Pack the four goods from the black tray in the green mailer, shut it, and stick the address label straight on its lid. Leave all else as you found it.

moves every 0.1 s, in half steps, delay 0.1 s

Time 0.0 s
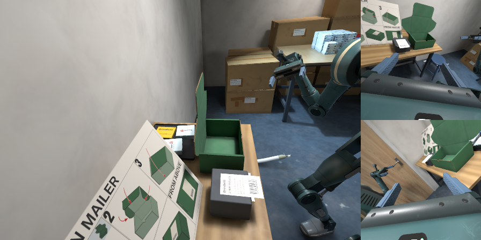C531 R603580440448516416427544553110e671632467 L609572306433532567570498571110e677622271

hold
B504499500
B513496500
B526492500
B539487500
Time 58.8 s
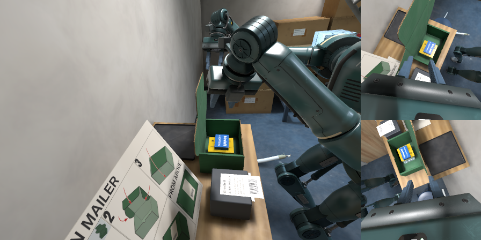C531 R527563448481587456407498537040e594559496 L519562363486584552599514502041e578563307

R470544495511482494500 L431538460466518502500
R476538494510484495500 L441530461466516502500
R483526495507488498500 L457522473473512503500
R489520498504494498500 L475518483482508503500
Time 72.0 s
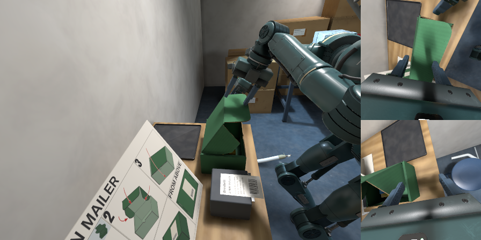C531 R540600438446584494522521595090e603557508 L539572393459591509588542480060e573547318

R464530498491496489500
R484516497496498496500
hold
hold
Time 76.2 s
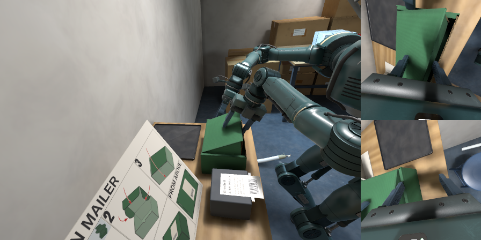C531 R531612435452586483520529593090e601564506 L538603393458590509588543481062e574563315

L504508498500500497505
L511510496500500497515
L518512495
L520512496500500500512
L521520494
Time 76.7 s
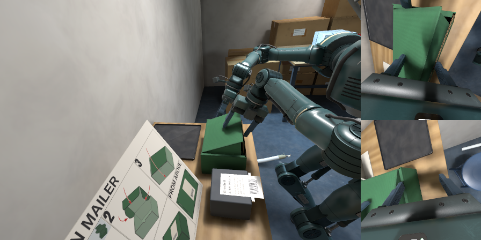C531 R531612435452586483520529593090e601564506 L540605393458590509588543481077e574564314

L521524494499502499504
L521528494
L517528496
L514528496
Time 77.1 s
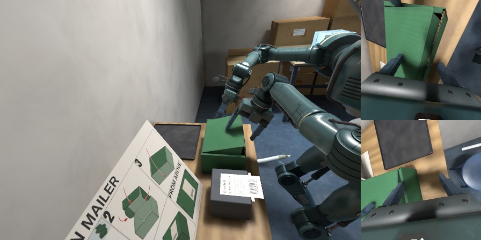C531 R531612435452586483520529594090e601564506 L544608392458590509588543480091e575566312

R503520505 L510526498
R502508507 L507522498
R503492508508500494497 L504518498
R499468504504500493500 L501514499
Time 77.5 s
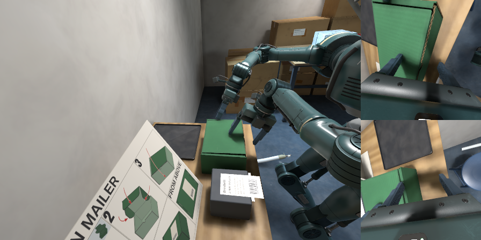C531 R531612436452586483520529594090e601564506 L546613391458590509588543480091e575568311

R493444493497496492492 L501510499
R486440477486494485500
R479448463479490479493 L501506499
R478452456477490477500
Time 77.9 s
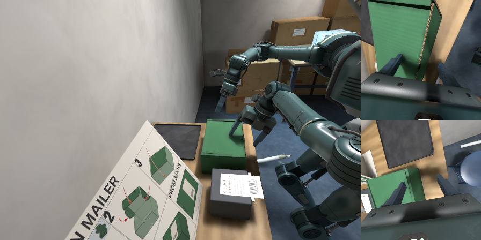C531 R530603435459589480520530593080e599560504 L547615391458590509588543480091e576569311

R479456457479490479500
R484466467482492484500
R489478479488494489500
R495490490494498495500
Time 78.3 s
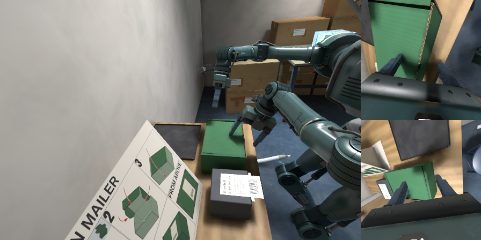C531 R526594426475590464519541589073e594559496 L547615391458590509588543480091e576569311

R497496497499500499497
R499502499
hold
hold
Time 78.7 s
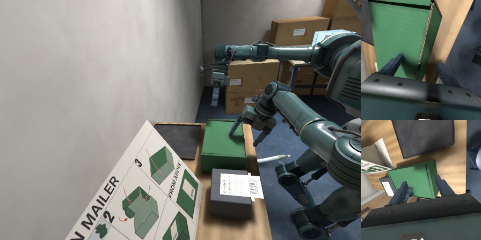C531 R525593425478590462519542588070e593559494 L547615391457590509588544480091e576569311

hold
hold
R499500501
R496502502
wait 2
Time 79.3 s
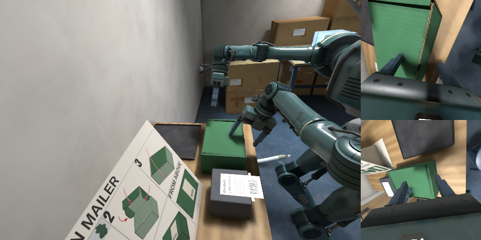C531 R525593425477590462519542588070e593559494 L547615391457590509588544480091e576569311

hold
L501490499
L502474494500498497497
L505462467501498501500
L512464436502500504493e533472433
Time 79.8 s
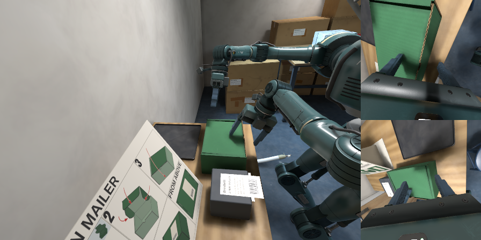C531 R524593425478590462520542588070e593559494 L547613391458590509588543481088e576568311

L516470407502500507500e554478409
L519480394502500507488
L520490390502500510500
L517496390502498513480
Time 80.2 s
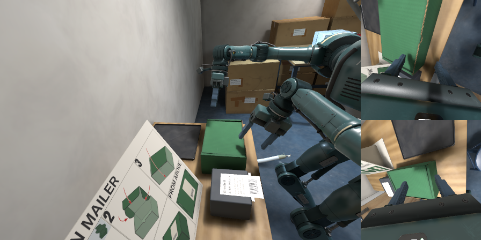C531 R524593425478590462519542588070e593559494 L550606374454588510586547481072e586564294

L503504391504498517500
L491512393504498520490
L484516392505500518500
L484514398505500515500
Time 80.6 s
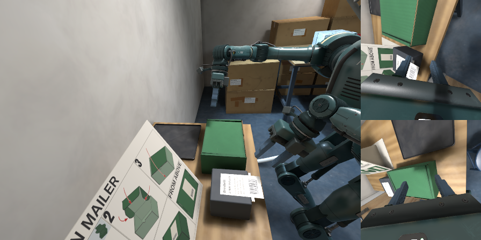C531 R524593425478590462519542588070e593559494 L552607351444582512580557483050e611564275

L485512420502498510500
L488510450500498506500
L491506476
hold
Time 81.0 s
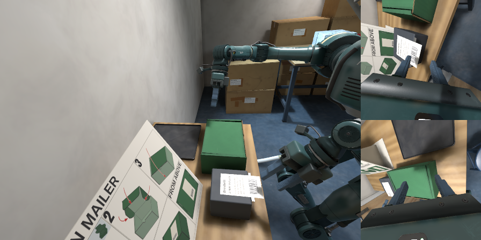C531 R524593425478590462519542588070e593559494 L550609334438577513575564484050e630561268

hold
hold
L487506502
L473512506500498500497
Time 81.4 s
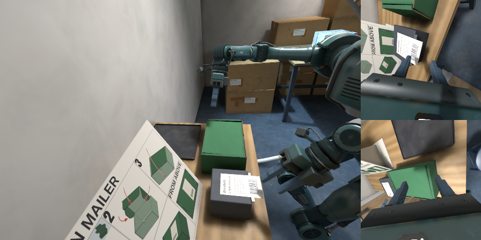C531 R524593425478590462520542588070e593559494 L549610333437577513575564485050e631561268

R500500500 L462514507
L462512507
L465508506
L471502506500500503496
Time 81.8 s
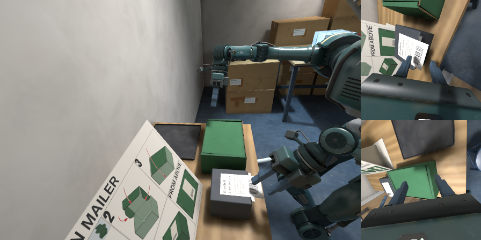C531 R524593425478590462519542589070e593559494 L542612334437577512576564485047e625563270

L478494504
L487488502500500500497
L494484500
L497486500
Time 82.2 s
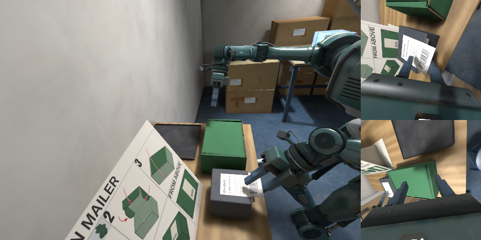C531 R525593425477590462519542589070e593559494 L538611335437577512575564485040e621564271

hold
hold
L501500499500500500460
hold
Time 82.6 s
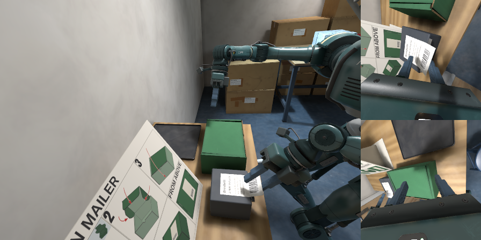C531 R525593425478590462519542588070e593559494 L538610335437577512575564485040e621564271

L500500500
hold
hold
hold
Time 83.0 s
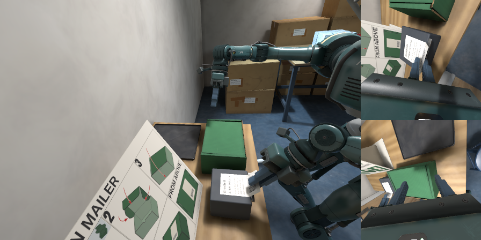C531 R525593425478590462520542588070e593559494 L538610335437577512575564485004e621564271

hold
hold
R500500500500500500488 L504488498
R500500500500500500467 L510474498
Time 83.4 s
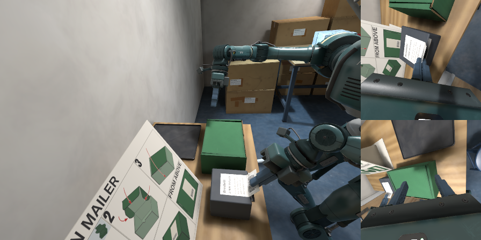C531 R525593425478590462519542588070e593559494 L538610334437577512576564485000e621564271

L517464496
R500500500500500500460 L518454497
L520444496
R500500500500500500468 L520434496
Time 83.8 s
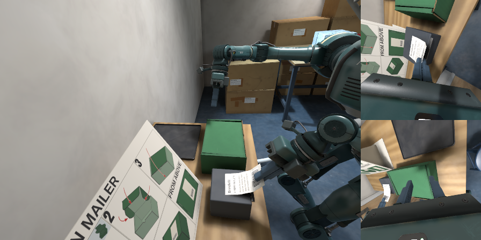C531 R525593425478590462519542588038e593559494 L541603334437577512575564485000e624562270

L517432507
L510436525499500501500
Re501500499 L497446561500500503500e435490522
Re501500499 L484458590502500504500e401486543
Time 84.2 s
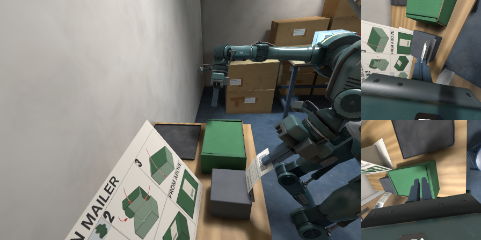C531 R525593425478590462519542589003e593559494 L544589336437576512575564485000e623561270

L477466608500500506500e384488558
L477472610e385484572
L477478613500500506500
L477488613502500507500
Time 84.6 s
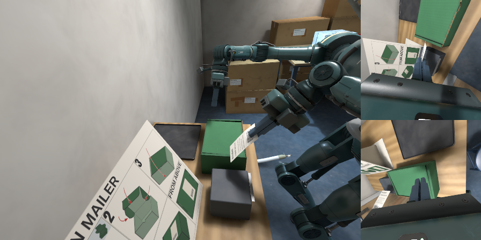C531 R525593425477590462519542589003e593559494 L540581356435575513573567486000e601558281

L478504612502502507500
L477518610502502507500
L478524609503502508500
L479524602503502508500
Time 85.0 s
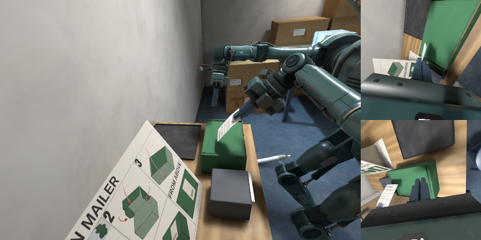C531 R525593425477590462519542589003e593559494 L534581380431571513570570486000e582557300

L485516580
L489510552500500503500
L494504524
hold
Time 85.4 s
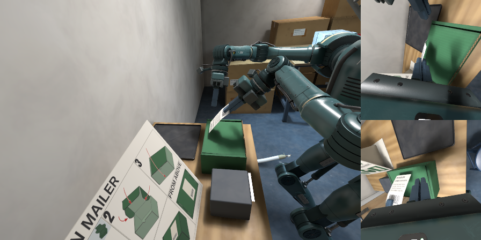C531 R525593425478590462519542589003e593559494 L531585397429569514567573486000e574558315

hold
hold
hold
hold
L499500499
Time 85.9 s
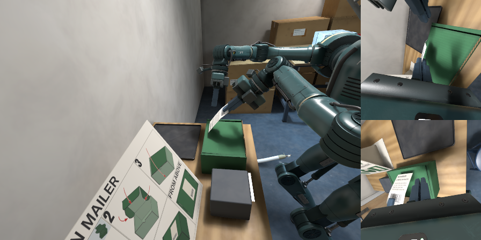C531 R525593425478590462519542588003e593559494 L530585398429568514567573486000e573558316

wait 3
L498510496
L497520495
L498524496
R499500499 L499522499
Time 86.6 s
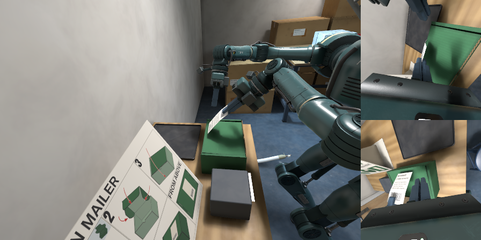C531 R525593425478590462519542588003e593559494 L530587397428568514567573486000e574560315

R495504488 L503520500
R487508472500500500495 L507520498
R482514457 L511520496
R477518448 L514520496
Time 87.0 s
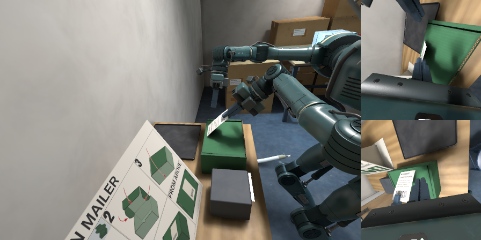C531 R523594422478590462520542588000e592559491 L530591397428568514567573486000e574562314

R474520442 L515522495
R475520443 L514524496
R480522447 L514524496
R483528453 L513524498
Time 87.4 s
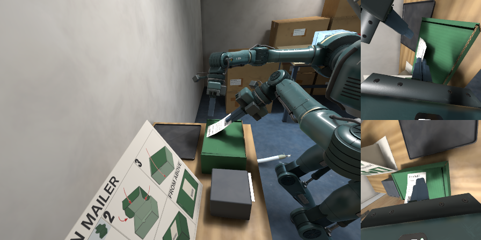C531 R519598411478590462519542589000e587560480 L533596396428568514567573486000e574564313

R487532457 L513524498
R491532462 L510524498
R496528475 L510522498
R498524487 L507518498
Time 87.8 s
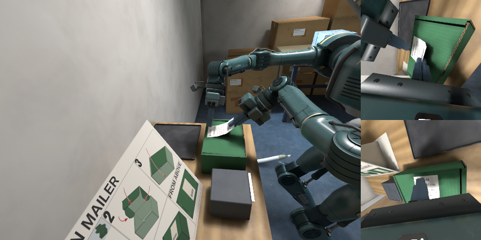C531 R516604402478590462519542589000e585562471 L536601395428568514567573486000e575567312

R498520496
R500518497
R501514499 L500500500
R503512500
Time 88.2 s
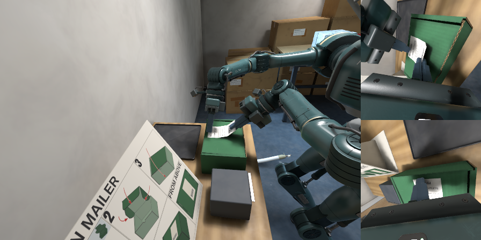C531 R516608400477590462519542589000e585565470 L537603395428568514567573486000e575568312

R501512501
hold
hold
L500500500500500500512
hold
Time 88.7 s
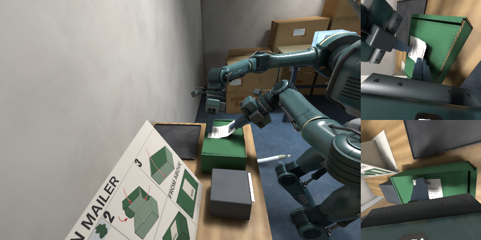C531 R516609400477589462519543588000e585565470 L537603395428568514567573486000e575568312

hold
hold
L504500498
R501510499 L514500496
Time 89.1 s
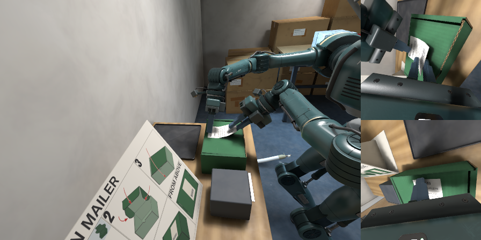C531 R516609400477589462519543588000e585565470 L537603395428568514567573486012e575568312

L524502494
L529502494
L534502492499506499500
L538500491497518497500
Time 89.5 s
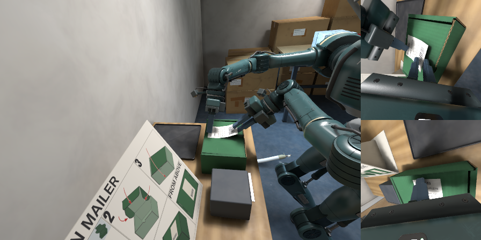C531 R516609400477590462519543588000e585565470 L541603394428568514567573486012e575568312

L538500491497528497500
L538500491498534496500
L538504491497538495500
L535506491497540495500
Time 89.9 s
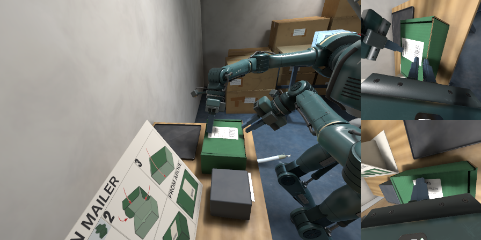C531 R516609400477590462519542588000e585565470 L549603393433570525564572473012e579568304

L525518493497540495500
L510534495498540493500
L501546496498540493500
L498548496497540495500
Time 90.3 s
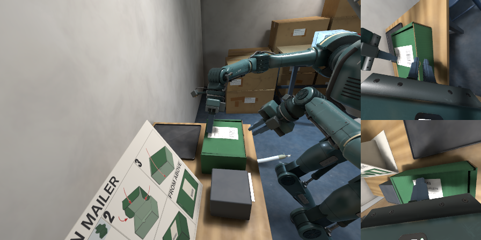C531 R516609400477590462519542589000e585565470 L555607391445573541557568454012e587568293

L497544497497534495500
L492534501498524496500
R507510498 L487522502499514499500
R517510496 L486514501
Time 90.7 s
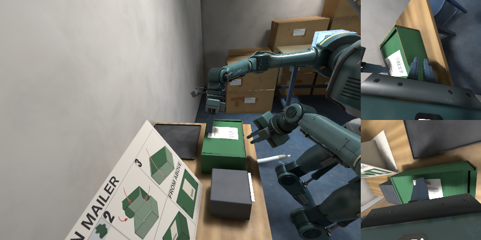C531 R516609400477590462519542589000e585565470 L554616391459575552547566441012e592569289

R527510494 L489506501500502500500
R534512492 L492504501
R538514491
R539514489
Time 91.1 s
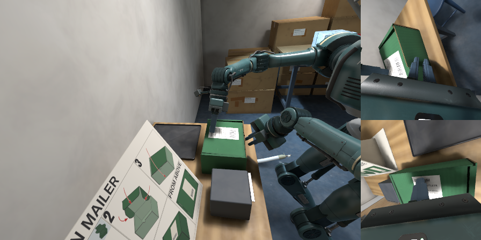C531 R519608399475589462519543588000e586565473 L552617391461575553544566439012e591569289

R539514489
R539514489
R540514488
R540514488
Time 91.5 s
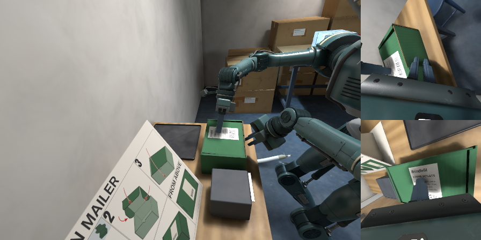C531 R525609398475589462519543588000e586565477 L552617391461575553545566439012e591570289

R540514488
R540514488
R542516489
R541516490
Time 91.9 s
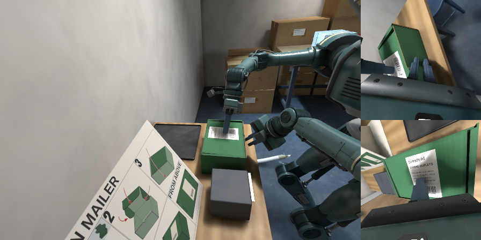C531 R532609396475589462519543588000e587565480 L552618391461576553545565439012e591570289

R539516489
R538516488
R532516491
R522516493
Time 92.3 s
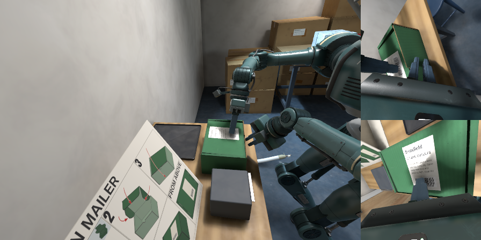C531 R537609395475589462519543588000e588565482 L552618391462576553545565439012e591570289

R512514495
hold
L494498500
R511506496
R510496498
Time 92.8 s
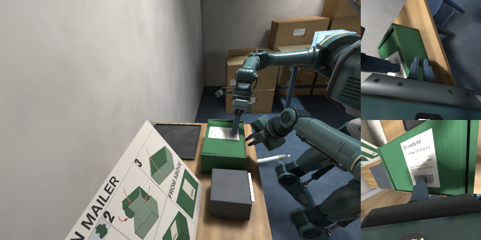C531 R539609395475589462519543588000e588565482 L552618391462576553545565439012e591570289

R509480508501498496510 L496492496500496500500
R504456525500500497508 L498484487499492499500e504484493
R506444548499500499517 L497466470497484497500
R508444566500500500500 L493446451495474493500
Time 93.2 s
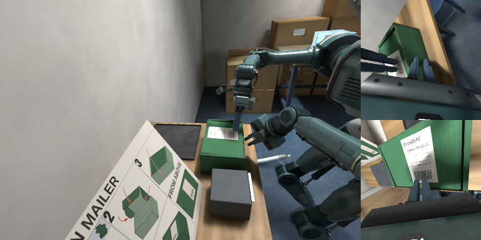C531 R540605397477590462519542589009e588563484 L552616390460576552547565440012e592568289

R507448576500500500523 L486432440494468492503
R508448579 L482430436492464491500
R508450579500500500517 L478438440492464491512
R507452576 L476450449494464489500
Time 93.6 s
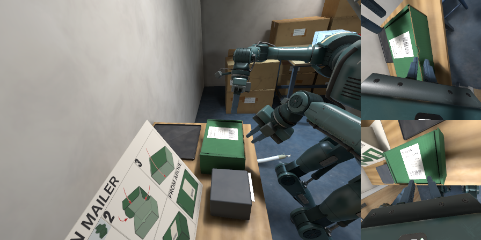C531 R542594412477590462520543588033e594559495 L550603378455580540562560449015e596562285

R507460562501500499508 L475460456494464492514
R504472541 L477468463492464491500
R501486523 L477472466492464491510
L477472469494464492500
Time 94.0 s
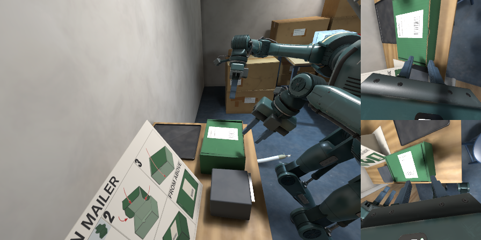C531 R543585424478590462520542588050e599556503 L545594369453585524577553465038e595557285

R500500503 L480474471495470493504e491478510
L486480477497480495500
L491488486497488497500
L497496495
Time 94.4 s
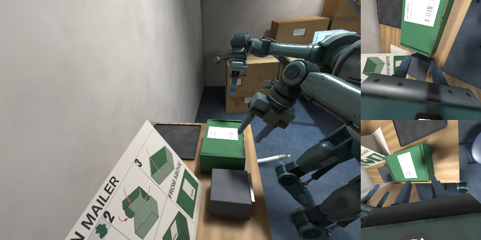C531 R543584426478590462520542588050e600556504 L541589363454588511586548481050e593553287

hold
hold
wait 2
L499502501
hold
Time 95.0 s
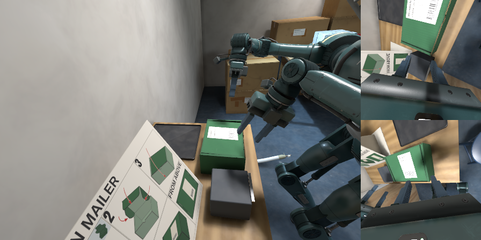C531 R543584426478590462520542588050e599556504 L541588362454588510586547482050e593553288

hold
hold
hold
hold
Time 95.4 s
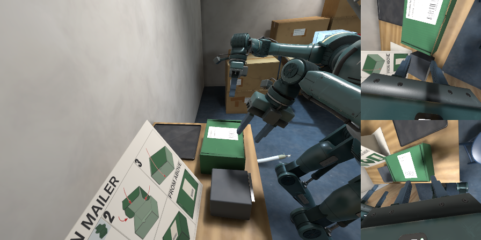C531 R543585426478590462520542588050e599556504 L541589362454588510586547482050e593553288

hold
hold
hold
hold
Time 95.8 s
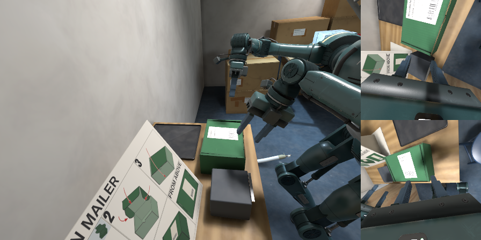C531 R543585426478590462520542588050e599556504 L541589362454588510586547482050e593553288

done
